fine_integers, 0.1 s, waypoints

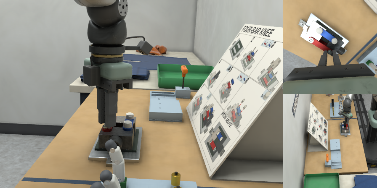R 159 -384 69, 0 -1 -100, -77 -63 0, 18. Camera -444 -470 282, 97 3 -25, 4 -100 4
15867,-38422,6939,28353,-13402,54,1756

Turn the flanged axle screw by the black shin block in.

15926,-38340,6926,28540,-13039,47,0
